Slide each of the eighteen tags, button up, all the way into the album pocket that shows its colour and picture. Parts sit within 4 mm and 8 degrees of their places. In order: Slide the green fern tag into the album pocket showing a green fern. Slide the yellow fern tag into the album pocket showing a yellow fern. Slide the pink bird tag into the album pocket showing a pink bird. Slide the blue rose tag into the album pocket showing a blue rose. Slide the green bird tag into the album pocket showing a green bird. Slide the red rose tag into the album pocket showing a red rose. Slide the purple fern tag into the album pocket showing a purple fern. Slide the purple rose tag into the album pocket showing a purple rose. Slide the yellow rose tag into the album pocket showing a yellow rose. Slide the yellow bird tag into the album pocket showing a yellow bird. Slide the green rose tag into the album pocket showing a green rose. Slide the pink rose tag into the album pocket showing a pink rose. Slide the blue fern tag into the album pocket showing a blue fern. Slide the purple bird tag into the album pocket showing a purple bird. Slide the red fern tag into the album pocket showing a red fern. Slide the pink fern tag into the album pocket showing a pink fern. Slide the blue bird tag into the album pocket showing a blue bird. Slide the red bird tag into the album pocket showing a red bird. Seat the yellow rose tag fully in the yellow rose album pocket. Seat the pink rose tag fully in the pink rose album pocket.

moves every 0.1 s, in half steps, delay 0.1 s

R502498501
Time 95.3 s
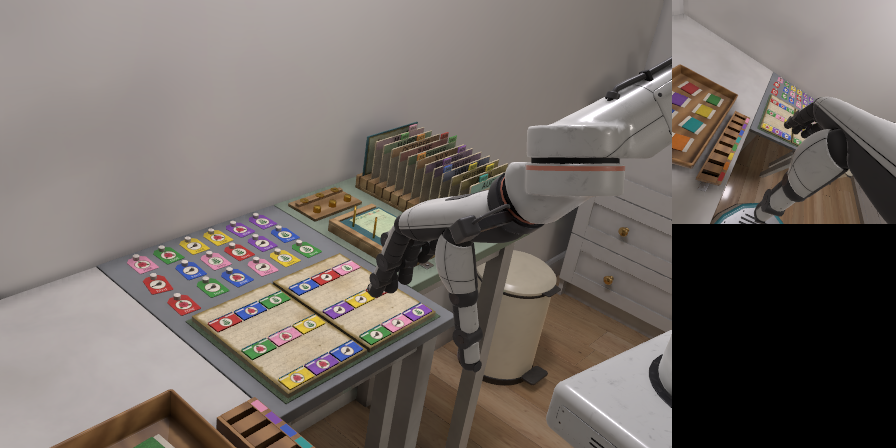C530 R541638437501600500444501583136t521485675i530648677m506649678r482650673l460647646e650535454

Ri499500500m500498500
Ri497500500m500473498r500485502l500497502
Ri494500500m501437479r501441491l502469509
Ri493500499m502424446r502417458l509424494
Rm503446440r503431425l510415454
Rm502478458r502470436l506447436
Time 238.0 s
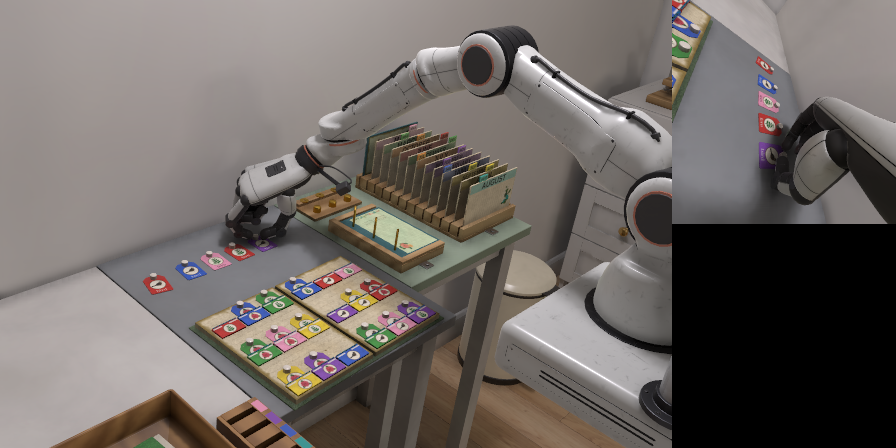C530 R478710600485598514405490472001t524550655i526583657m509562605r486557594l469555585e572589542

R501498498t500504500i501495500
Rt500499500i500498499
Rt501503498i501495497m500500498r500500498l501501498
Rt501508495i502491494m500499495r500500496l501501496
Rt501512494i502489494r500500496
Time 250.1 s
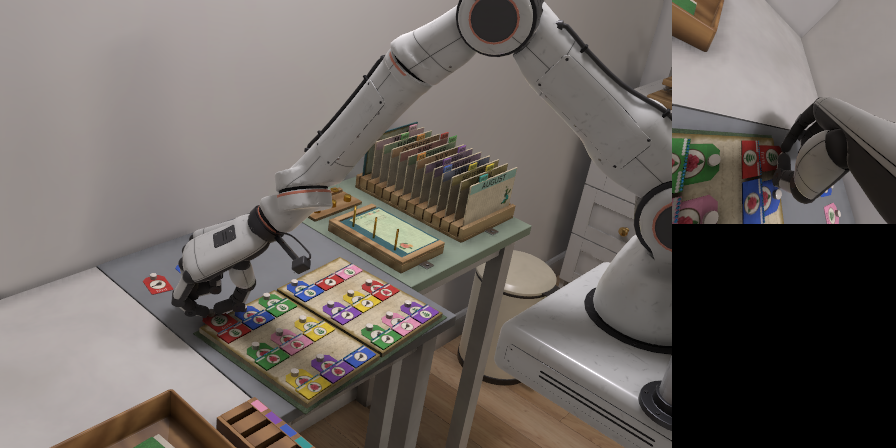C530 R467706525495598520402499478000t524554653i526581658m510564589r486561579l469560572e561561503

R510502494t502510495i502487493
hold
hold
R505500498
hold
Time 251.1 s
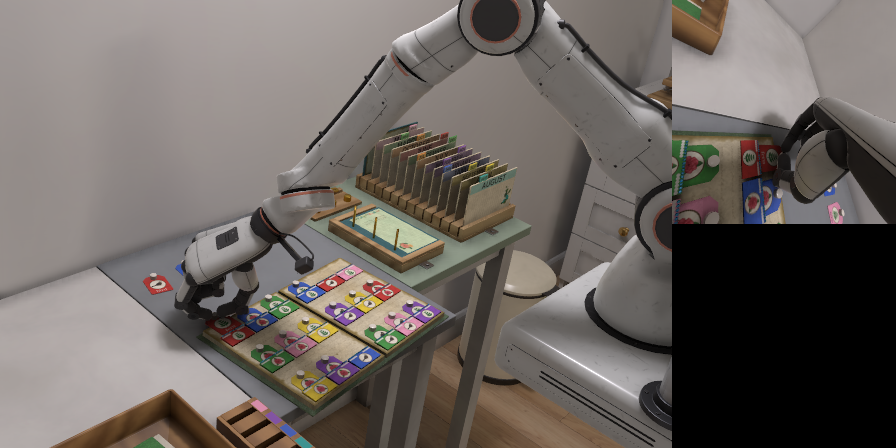C530 R468707524496598519402500478000t524554653i526581658m510564589r486561579l469560572e561560502

R484496516
R481494519
R481492519
R485490515
R491492509
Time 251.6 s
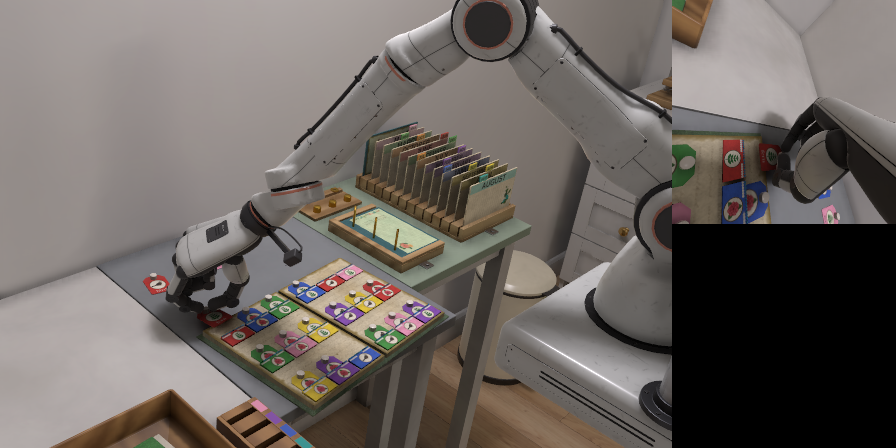C530 R464706528496598519402500478000t524554653i526581658m510564589r486561579l469560572e560563504

hold
R502496501
hold
Rt502510496i503487492
R503492499
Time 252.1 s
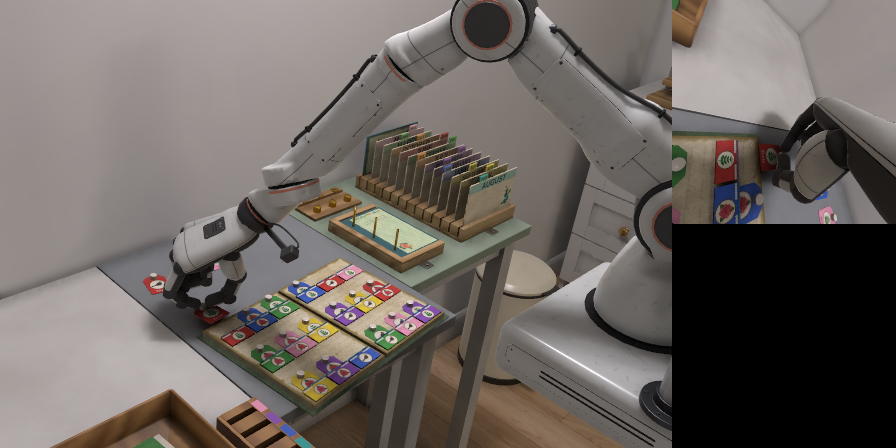C530 R462705529496598519402500479000t524554653i526581658m510564589r486561579l469560572e559563505

R504484497502498501500
R509474491502496501500
R513470484504494502500
R517488477503494504500
R521510475503494504500
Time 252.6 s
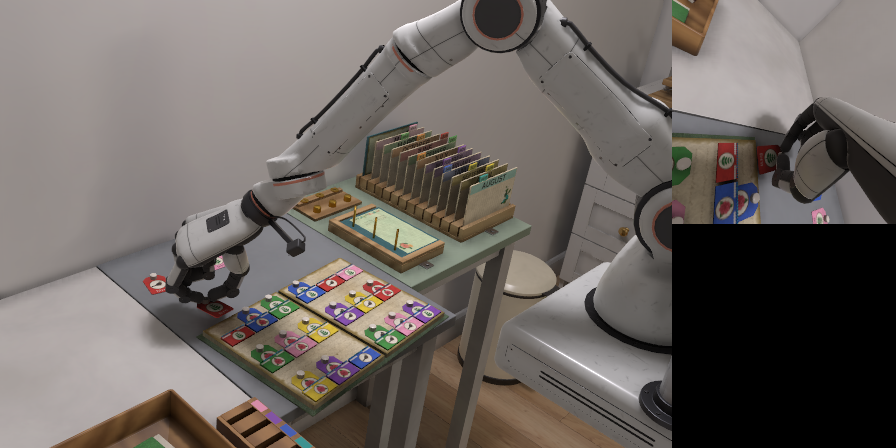C530 R463701527494598520403499476000t524553655i527580657m510564589r486561579l469560572e562559503

R516522484503494504500
R507518495
R504512500
hold
hold
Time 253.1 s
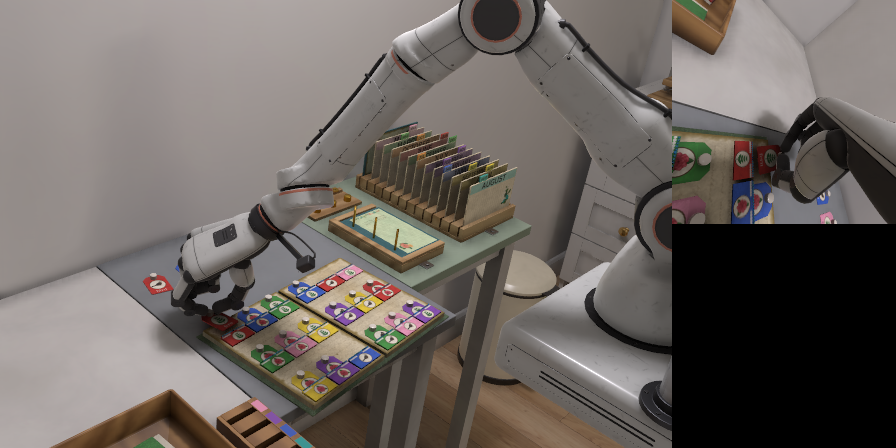C530 R466705524491597522404497472000t524553655i527580657m510564589r486561579l469560572e561560503

R503500499502508501500
R503506499502516501500
R505508498502516501500
R508504498
R513500493
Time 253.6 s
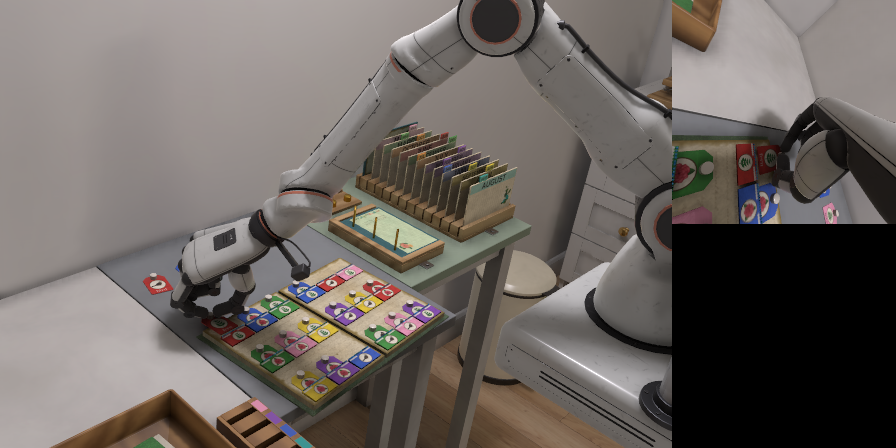C530 R466706524493597523402497481000t524553655i527580657m510564589r486561579l469560572e560560501

R515498490500500500500
R517500486499500497500
R517500486497500496500
R518500487497500496500
R517500489496500498500
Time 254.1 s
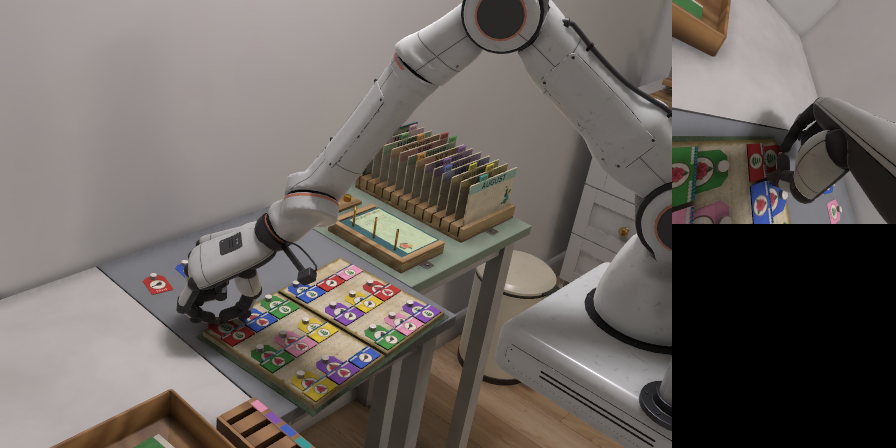C530 R470706521495597522402499481000t524553655i527580657m510564589r486561579l469560572e561559500

R511500492496500498500
R507500495
hold
R505500498
hold
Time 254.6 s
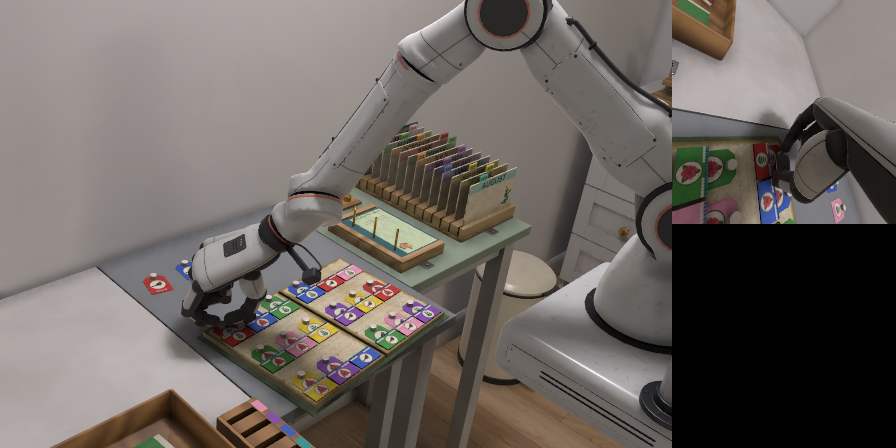C530 R472707519496598521402500481000t524553655i527579657m510564589r486561579l469560572e562558499

hold
Rt503512494i502488494
Rt501506497i500494497
R502498501t499500500i499500500
Rt500499500i500501500
R502496501t500498500i500502500
R503490504t500497500i500503500
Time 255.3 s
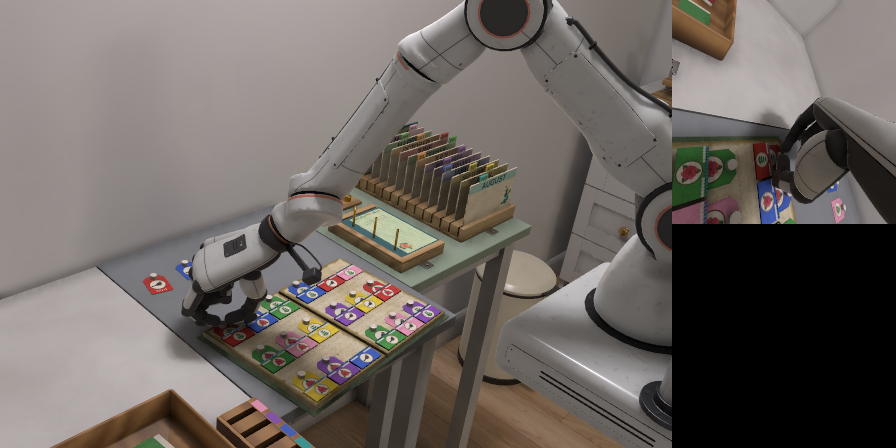C530 R472707519496598521402500481000t524552655i526580657m510564589r486561579l469560572e562558499

R501480507t500497500i499504500m500499506r500498505l501498504
R497476521m500499508l500499505
R493478542497498501500m499499508r500497509l501496506
R487482566496496503500i500501500m499500509r500499506l501498506
R484488584498496504500m499500507r500500505l500500504
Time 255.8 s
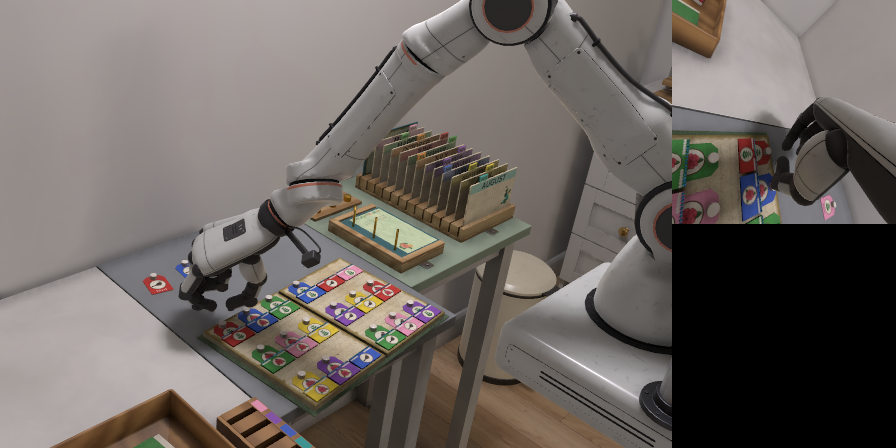C530 R470702526495598520402499480003t524549655i525584657m509562597r486558587l469557578e564556501

R483494593498496504500m500499505r500500503l500501504
R481496597497496505500m500500503r500500503l500500502
R481496599497494505500l501500502
R481496597497494505500m500501502r500499502l501499501
R480496596497496505500l501499501
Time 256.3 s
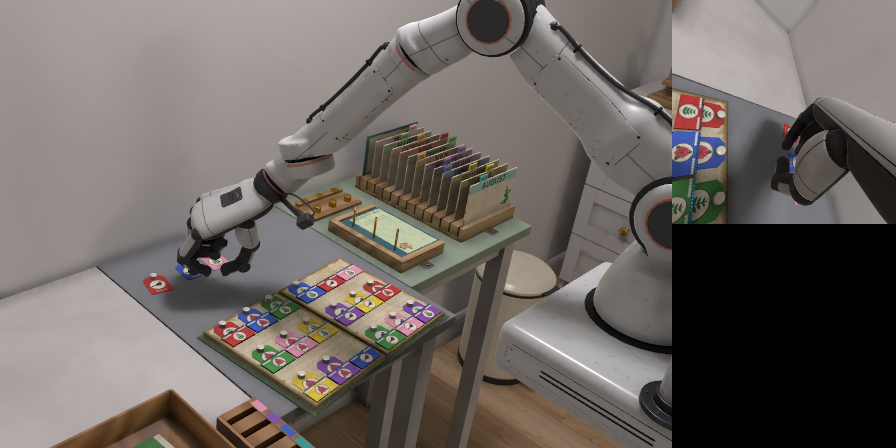C530 R464701552491598517403495475003t524549655i525585657m509562604r486558592l469557583e564565515

R479500598497496505500m500500501r500499502l501499501
R482506592499496506500
R486516581499496506500
R488524560
R493532535
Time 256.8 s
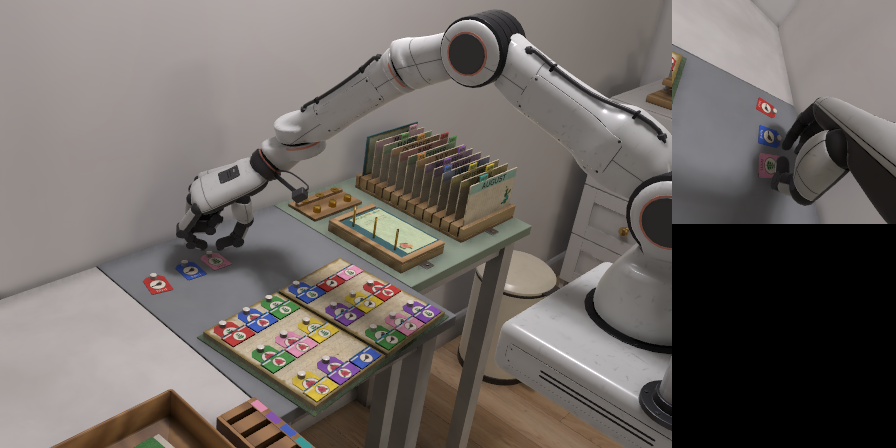C530 R458704576487598514405491472003t524549655i526585657m509562606r486557594l470556584e563580529

R496528516501500503500
R497518505
R499508502
hold
R503500499
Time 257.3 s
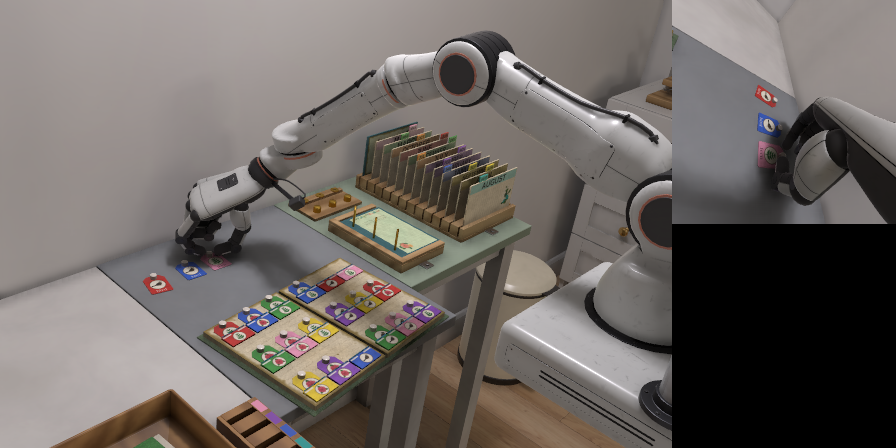C530 R457710579486598513405490471003t524549655i526585657m509562606r486557594l470556584e562589532

hold
hold
Rt500505500i500495500
hold
R502498496i500495500
Rt501503500i501495500
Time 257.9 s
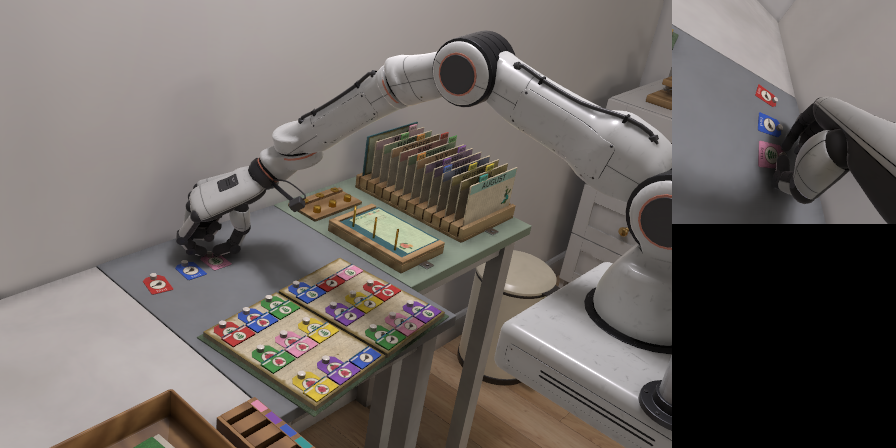C530 R457710579486598514405490471000t524552655i526582657m509562605r486557594l470556584e562589532

Rt500498500i500499500
R503498499t501503498i501495497m500500498r500500498l500500499
Rt501508495i501492494m500499495r500500496l500500496
Rt502511494i502489493r500500496l501500496
R503492499i502489494m500500495r500500496l501501496
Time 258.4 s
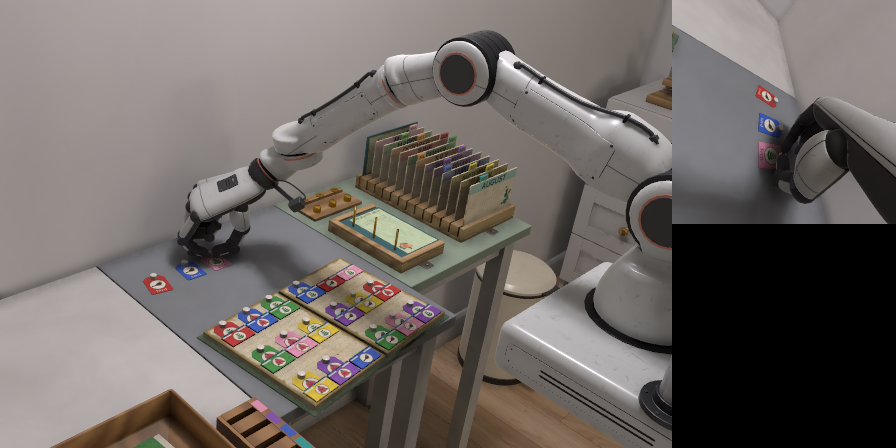C530 R457710579486598514405490471000t524552655i526580657m509561603r486557592l470556583e562589532

R504484500t502512494i502488494m500500495r500500496l501501496
R511472501r500500496
R522462501502498501500m500500496r500501496l500501497
R543458501501496503500m500500496r500501496l500501497
R568464501501494503500
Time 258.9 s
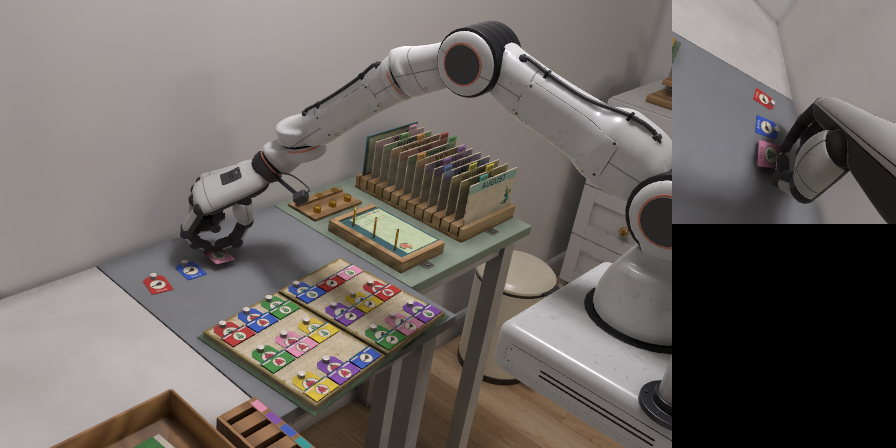C530 R459705579485598514405490471000t525552655i526580657m509561596r486557586l470557577e563584531

R588474502502494501500m500501496r499501496l500501497
R605486500502492501500
R612496499502492501500
R613500502502492501500t501512494m500502498r500502499l500501499
R611502501502492501500
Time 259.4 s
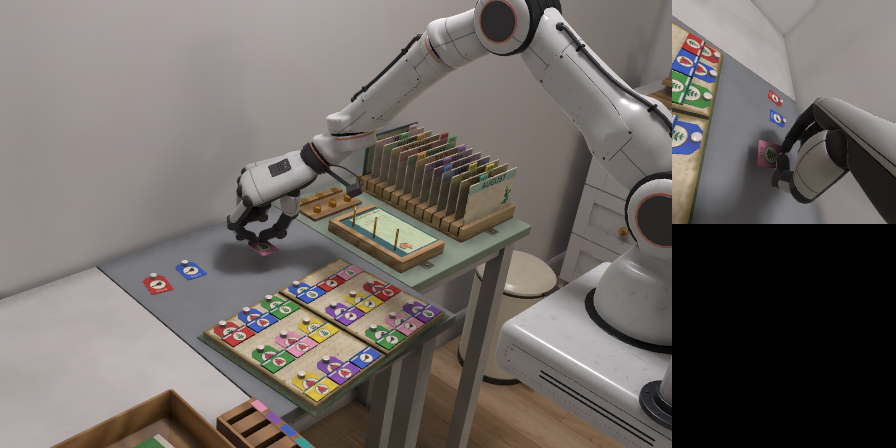C530 R483699580481597516407488465000t525552655i526580657m509562590r486558581l469559573e575568533

R614502500500490500500
R600506500500492500500r499502499
R581514501500494500500
R556522498
R532524499
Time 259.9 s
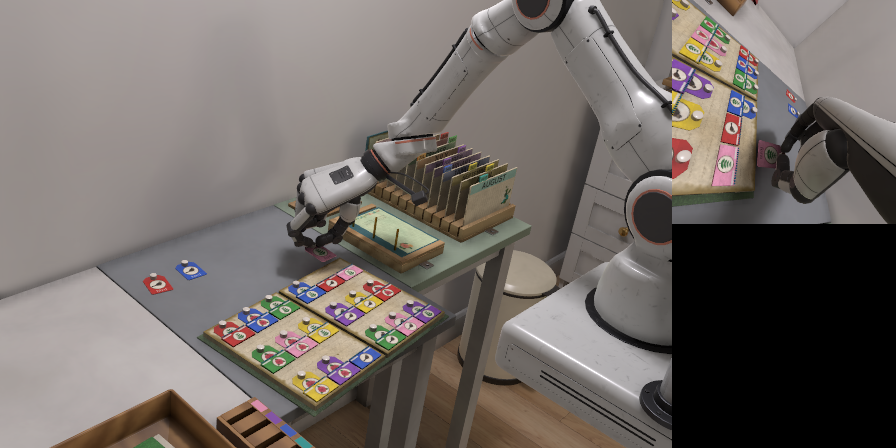C530 R509701580477596517410486458000t525552655i526580657m509564589r485561579l469560572e587560536

R514518499
hold
hold
hold
hold
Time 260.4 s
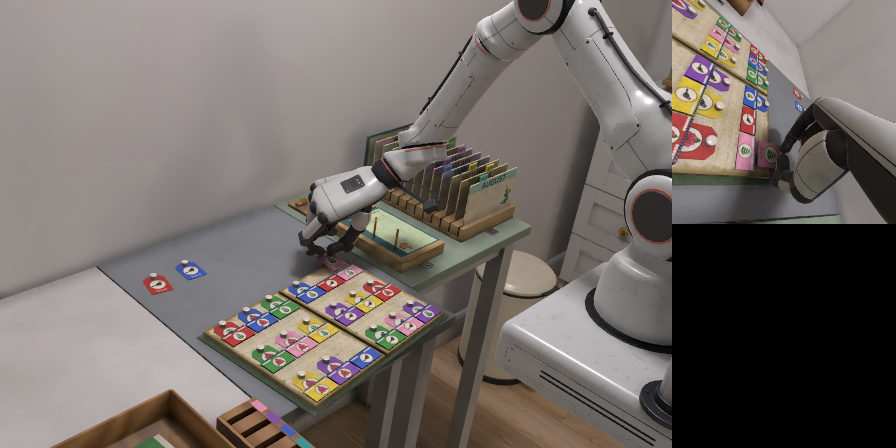C530 R513704580478596516410487458000t525552655i526580657m509564589r485561579l469560572e588562538

hold
R501500498
hold
hold
R500498500
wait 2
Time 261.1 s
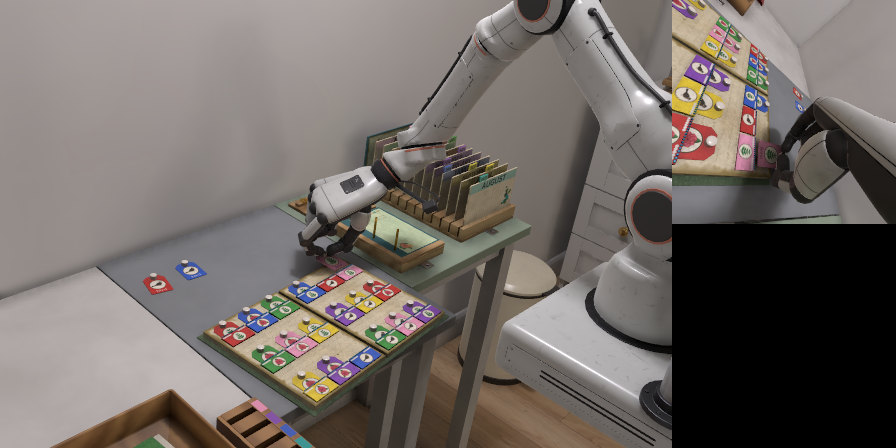C530 R513705580479596516410487458000t525552655i526580657m509564589r485561579l469560572e588562538

R501502498502496496500
R501506498504494493500
R502506496503496495500
R507502495
R512498491501500498500
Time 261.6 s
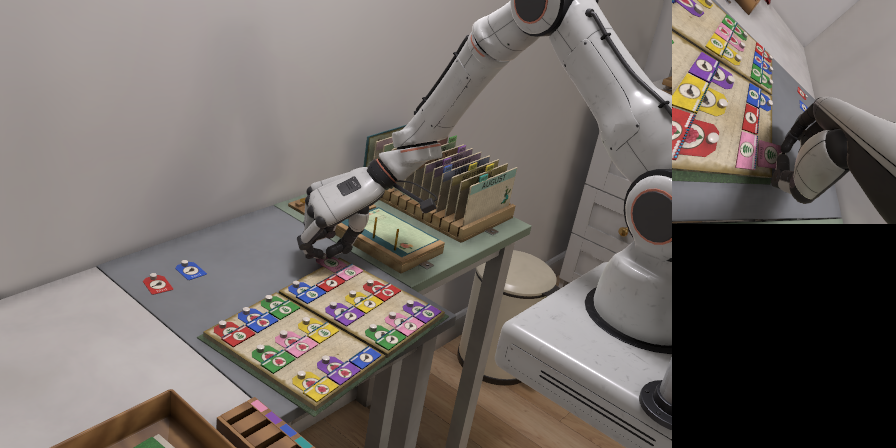C530 R513706580481597517411491455000t525552655i526580657m509564589r485561579l469560572e587563538

R516498488499500497500
R518500484497500496500
R518500484497500496500
R516500488496500498500
R512500491496500498500
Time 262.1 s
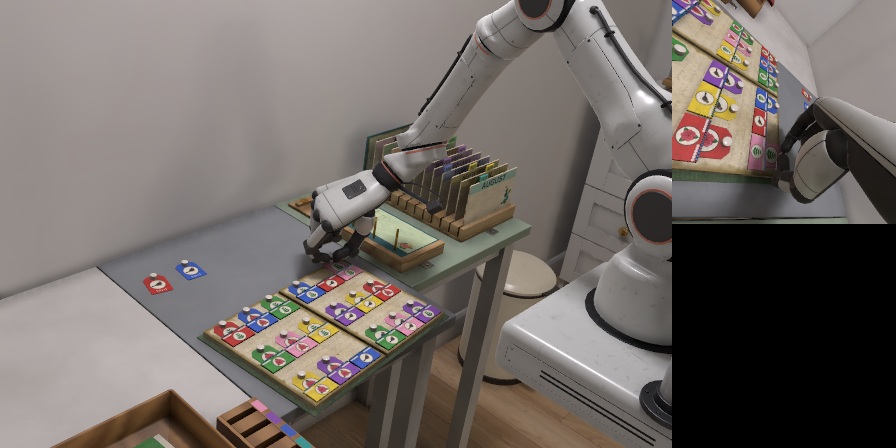C530 R517706576484597516411492455000t525552655i526580657m509564589r485561579l469560572e588561537

R508498493
R505498496499500497500
R504498497
hold
hold
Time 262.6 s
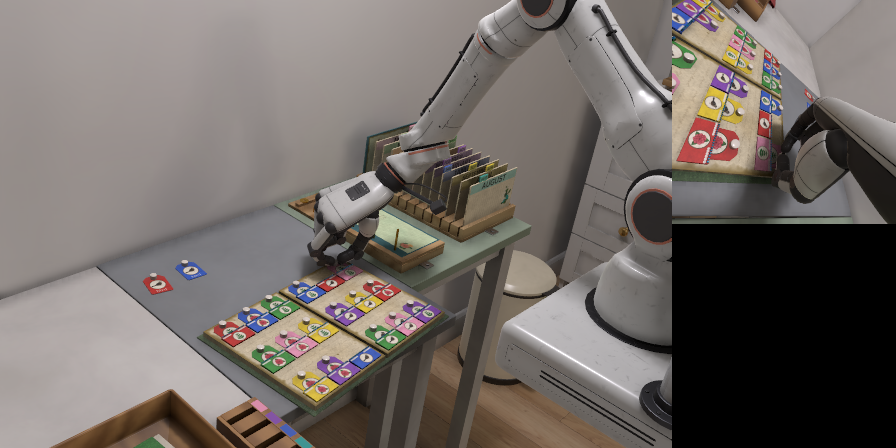C530 R519706575485598514411493456000t525552655i526580657m509564589r485561579l469560572e589560537

hold
Rt500506497i501494497
R501496498t500500499i500499500
Rt500499500i500501500
R500494500t500498500i500502500
R496488500t500497500i499503500
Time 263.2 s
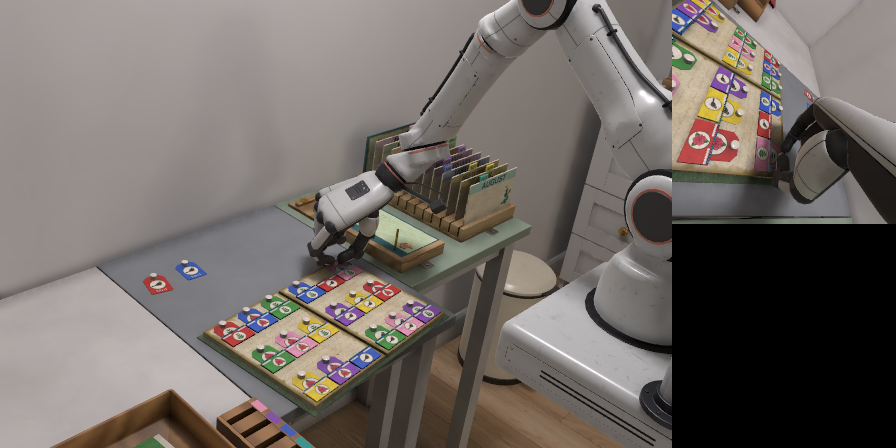C530 R519706575485598514411493456000t524552654i526580657m509564589r485561579l469560572e589560536

R488480498t500497500i499504500m500498507r500500504l500499502
R468478496500502500500m500499508r500499506l501497507
R447480494499504502500m500500508r501495507l501498505
R422486492499506502500m500501506r500497508l501498507
R411492492499506502500m499501505r500500505l501499506
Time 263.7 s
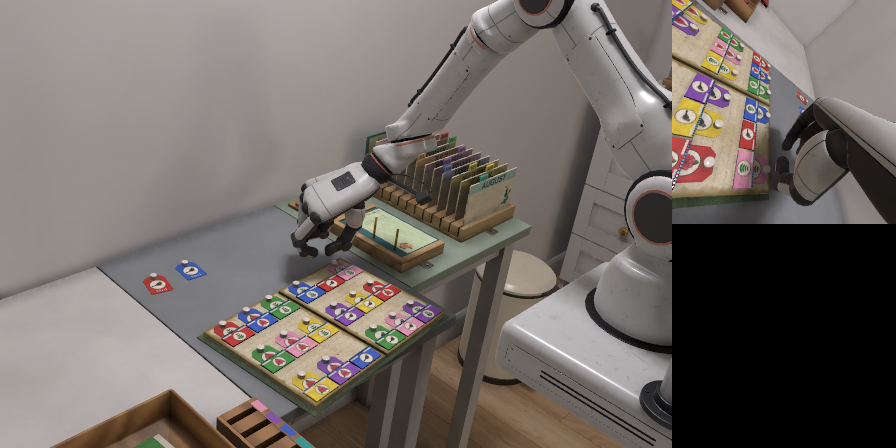C530 R510702574485598514410493458004t524549654i525585657m509563597r486558587l469557578e586559534

R403496490499506502500m499500503r500501505l501499505
R403496490499506502500m500500503r500500503
R401498489499508502500m500500503l501500501
R403498490501508503500r500499501
R405498491500506504500m500500502l500500501
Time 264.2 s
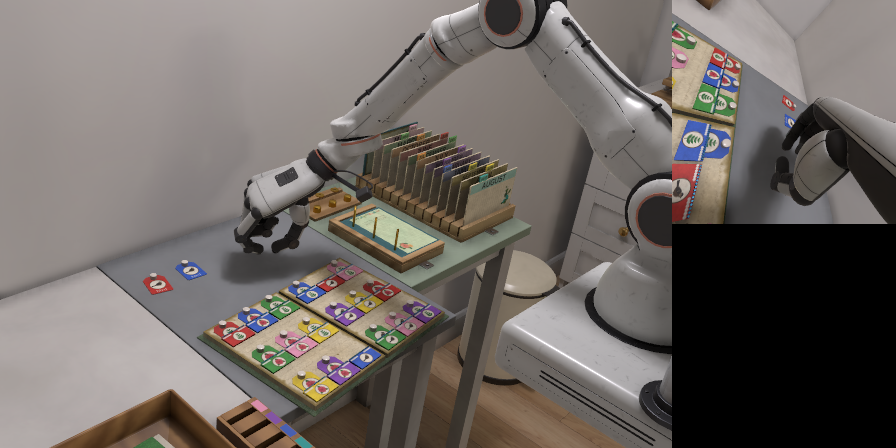C530 R486701572487598513408492463004t524548654i525585657m509563603r486558593l470556584e575566530

R402496492500506504500m500499502
R402498492500508504500
R405500491500508504500
R415512493501506503500
R428522495501506503500
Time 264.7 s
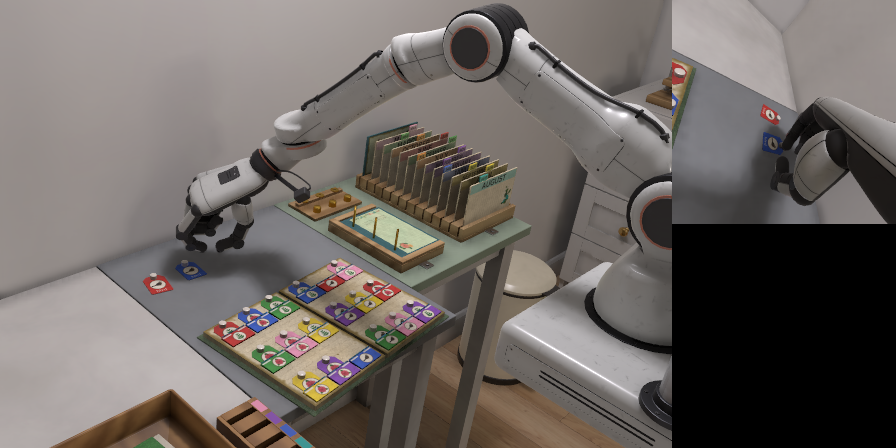C530 R459702570486598513405491469004t524548654i525585657m509562605r486557594l469556585e563578527

R454530498
R473530499
R491524500
R499516502
R501506503
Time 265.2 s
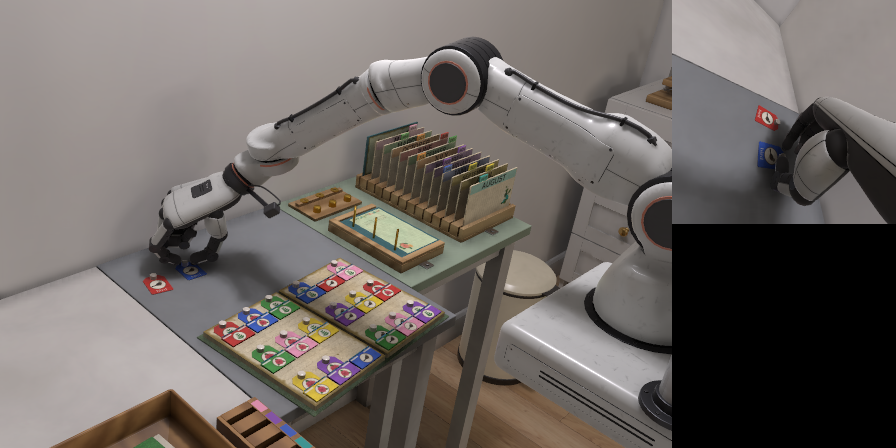C530 R447709569487598513405491471004t524549654i525585657m509562605r486557594l469556585e557591526

hold
hold
hold
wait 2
R504496500
hold
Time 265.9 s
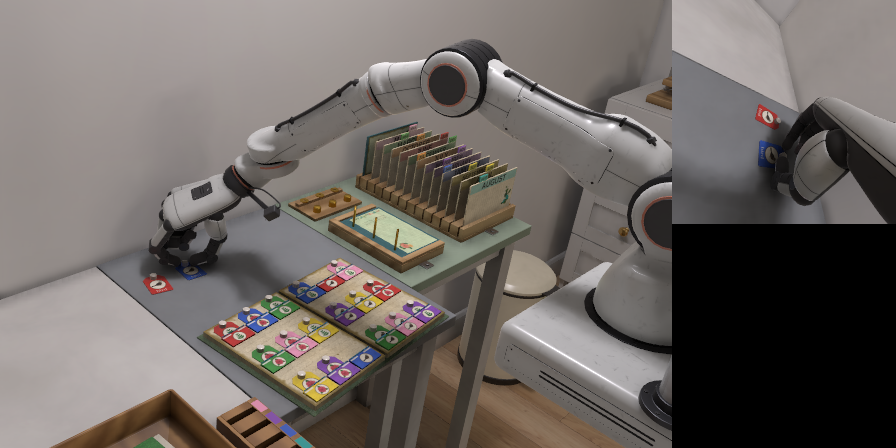C530 R447710569486598514405490471004t524549654i525585657m509562605r486557594l469556585e557591527

hold
hold
Rt500505500i501494499
hold
Ri501494500
Rt500503500i500495500
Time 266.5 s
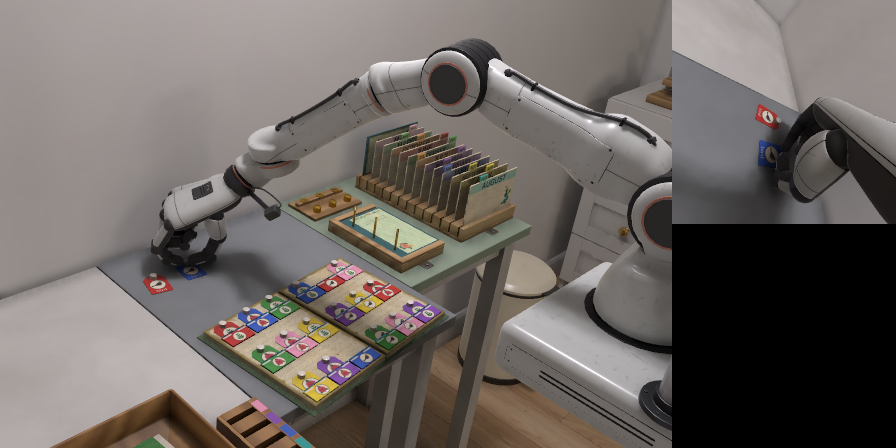C530 R447710569486598514405490471000t524552655i526581657m509562605r486557594l469556585e557591527

Rt500502498i500496498m500500499r500500499l501500499
Rt501507496i501493495m500500496r500500496l501501496
Rt502511494i503489493m500500495
Ri502490494m500500495r500500496l501501496
R503494499t501512494i502488493m500500495r500500496l501501497
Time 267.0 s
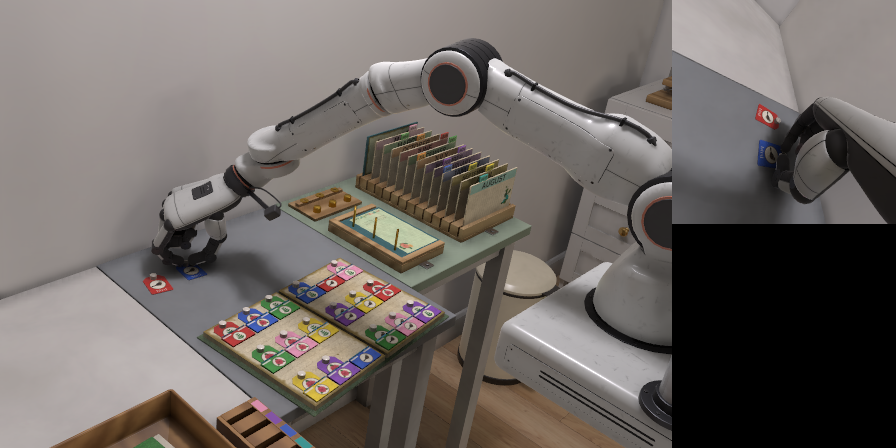C530 R447710569486598514405490471000t525552654i527580657m509562601r486557590l470556581e557591527

R503486499m500500496r500500496l501501497
R507472495m500500496r500501496l500501497
R517460489501498503500m500500496r500501496l500501497
R534458475m500500496r500501496l500501497
R555464462500496500500m500500496r499501496l500501497
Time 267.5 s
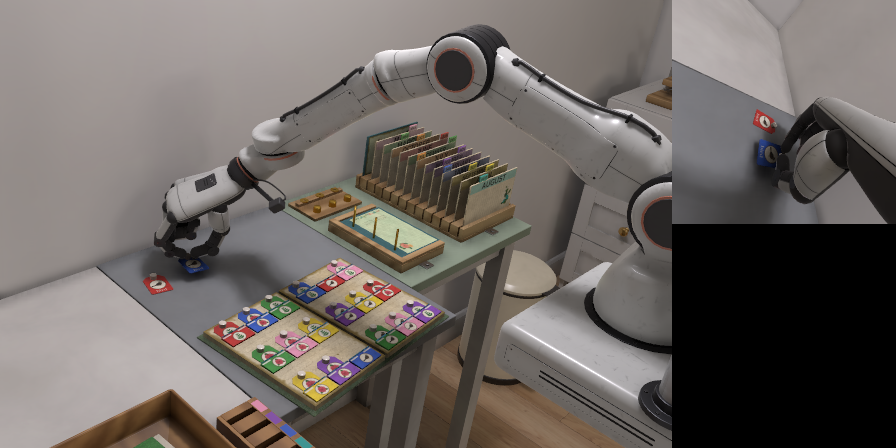C530 R449704567484598514405489471000t525552655i526580657m509562594r486558584l470558576e558586526

R572476448500494500500
R583488440502494501500m500502498r499502498l500501498
R588496434502494501500
R589498432500492500500
R589500432500492500500m500501499r500502499
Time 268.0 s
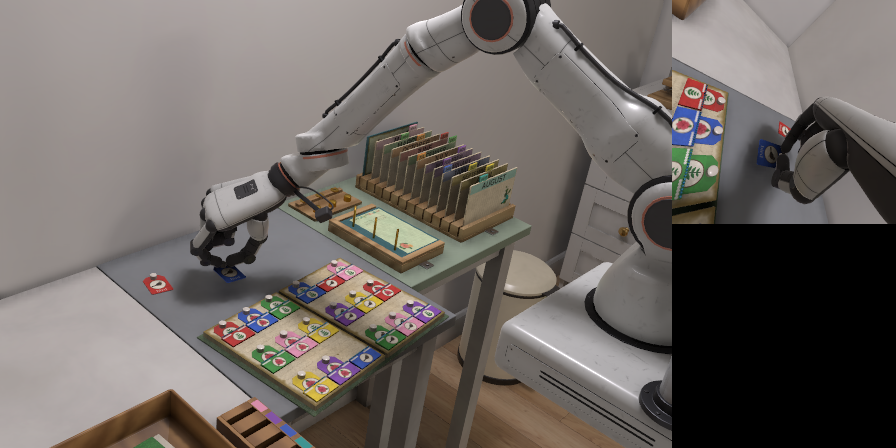C530 R469699553482597516407488466000t525552655i526580657m509564590r485560580l469560573e566565520

R591502433500492500500
R591502433500492500500
R588502434500494500500
R588500434500494500500
R589500432498492499500
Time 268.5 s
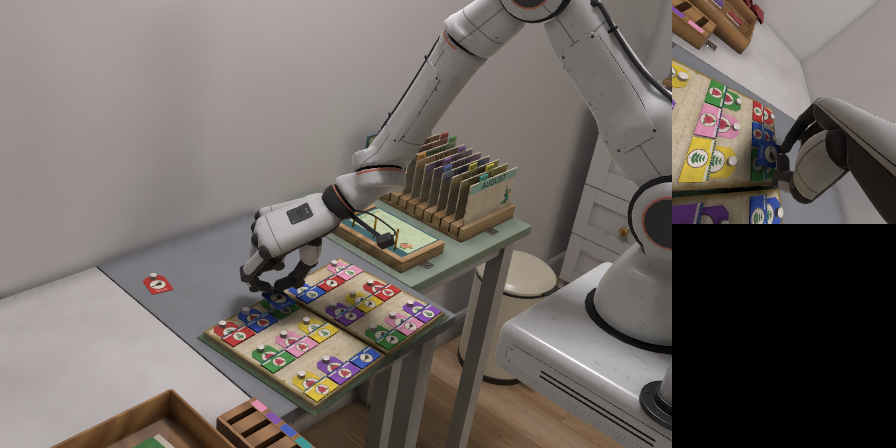C530 R490700537479596516409487461000t525552655i526580657m509564589r486561579l469560572e575552514

R588502434498492499500
R588504434500492500500
R580508441
R564514453501496498500
R543520467
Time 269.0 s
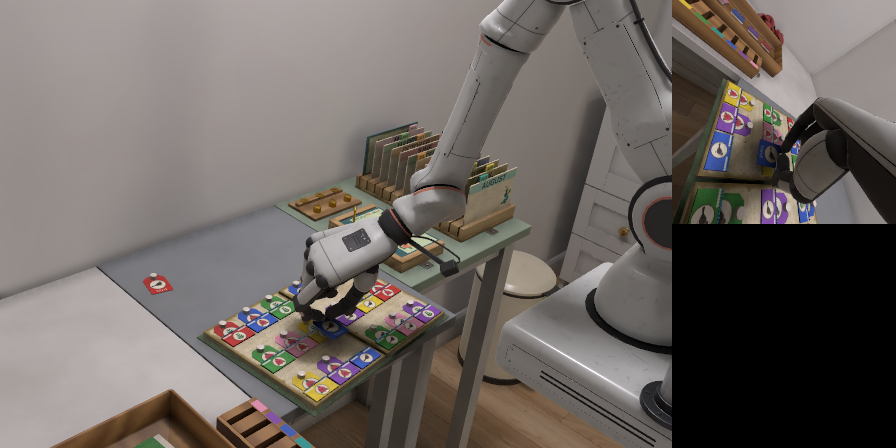C530 R515701519477596516411487456000t525552655i526580657m509564589r486561579l469560572e582544510

R523522483
R510518494
R504508497
hold
hold
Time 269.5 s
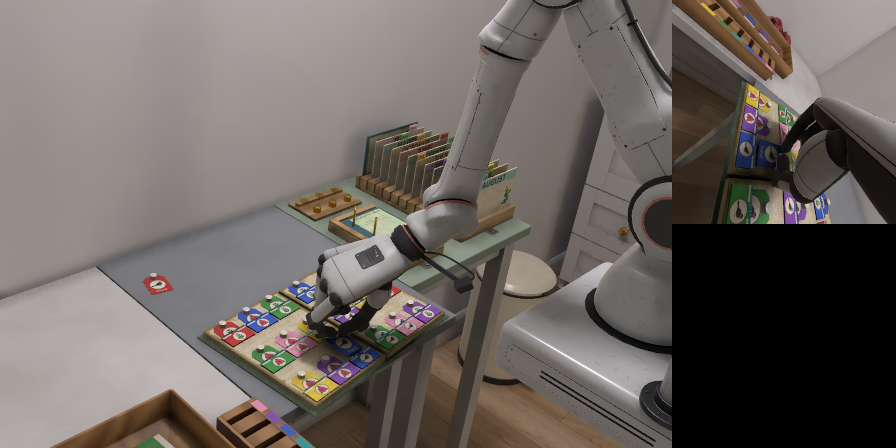C530 R520705515478596516412487455000t525552655i526580657m509564589r486561579l469560572e581546511

hold
hold
hold
R500498500
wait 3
R500504500503496495500
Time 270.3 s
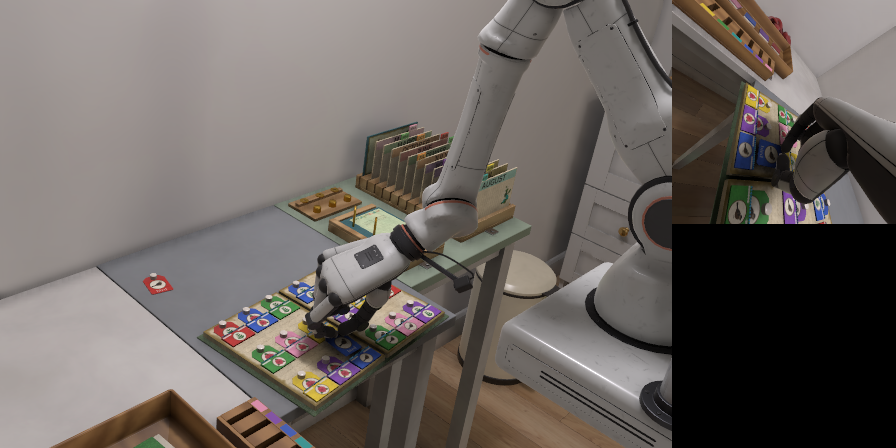C530 R519705515478596516412487455000t525552655i526580657m509564589r486561579l469560572e581546511

R500508500505492491500
R504506497502492492500
R508502493
R512498491
R516498488498500499500
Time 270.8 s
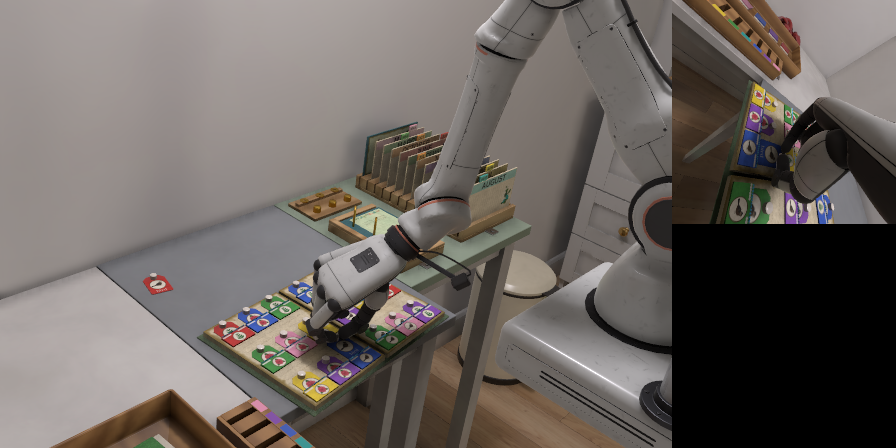C530 R520706514482597517414493450000t525552655i526580657m509564589r486561579l469560572e580546510

R518500487497500496500
R518502487497500496500
R516500488497500496500
R512500491
R508500493498500499500
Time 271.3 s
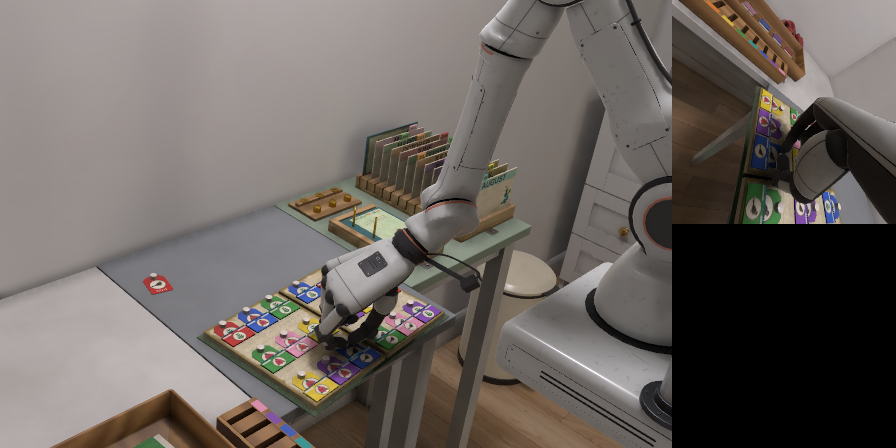C530 R524707511485598515413494450000t525552655i526580657m509564589r486561579l469560572e581545509

R506500497498500499500
R505498498
R503498499
hold
hold
Rt500506498i501494497
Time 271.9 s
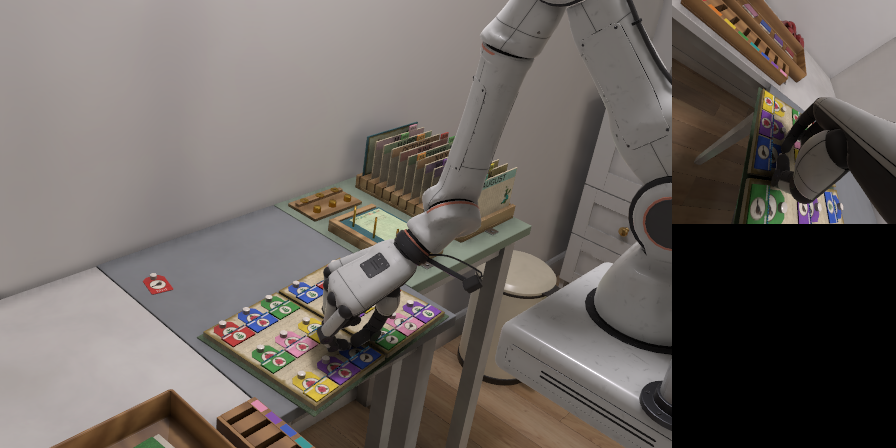C530 R525707510486598514413494450000t525552655i526580657m509564589r486561579l469560572e581545509

R503496499t500499500i500499500
Ri500501500
R500494500t500498500i500502500
R495488504t500497500i500503500
R487480507i499505500m500498507r500497504l501497504
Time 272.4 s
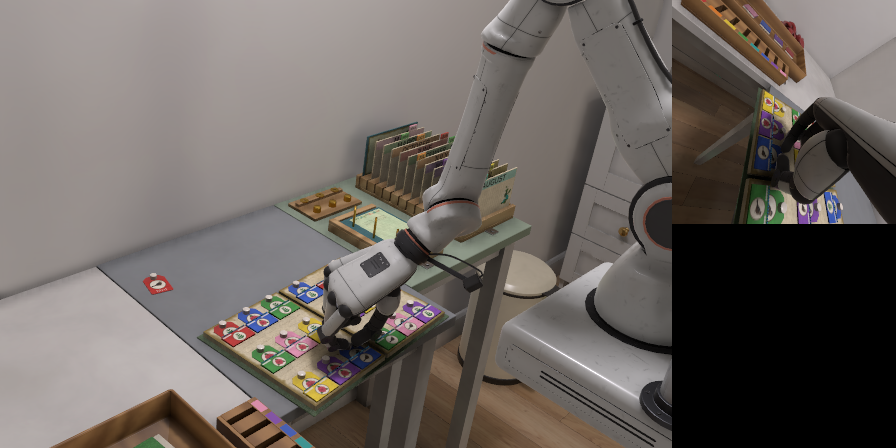C530 R525706510486598514413494450000t525551655i526580657m509564589r486561579l469560572e581544509

R468476517500502500500m500497510r500495506l500498504
R449480527500504500500m500497511r500499507l501497508
R427486538499506502500m500500507r500499505l501499504
R414492544499506502500i500499500m499501506
R408496548499506502500m500500503r500500503l500500502
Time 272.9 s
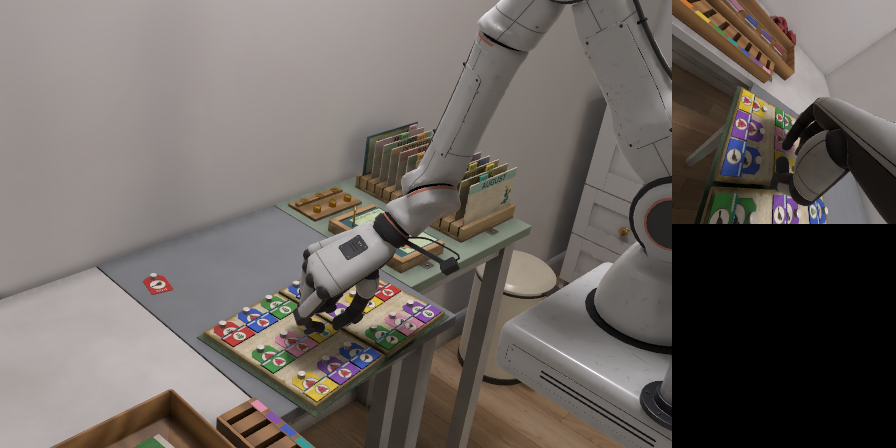C530 R514702516486598514412494453004t524548655i525586657m509561601r486558587l469556580e581544507

R406496547499508502500m500500503r500500503
R406496547498508504500r500500503l500500502
R408496548500508504500r500500503l501500502
R407496550500508504500r500500503l501500502
R410496549501506503500l501500502
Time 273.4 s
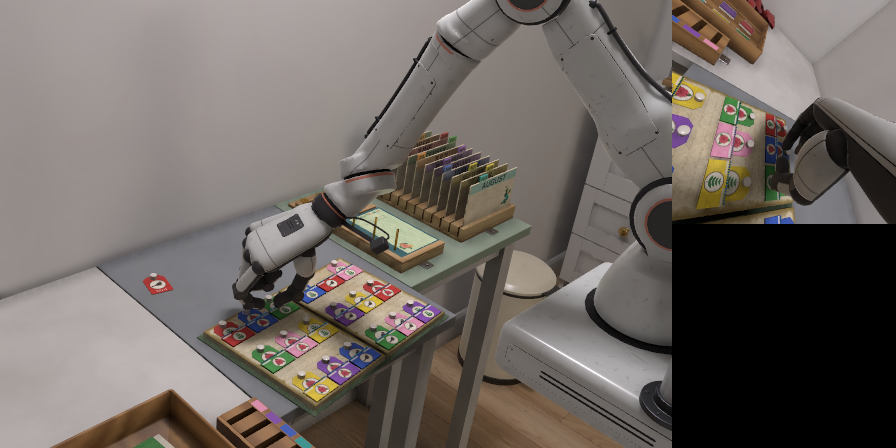C530 R488702529486598514409493459004t524548655i525585657m509561605r486557592l469556582e572553511

R408496548500506504500l500499502
R409496546500508504500
R408496548500508504500
R408496548500508504500
R409496546500508504500
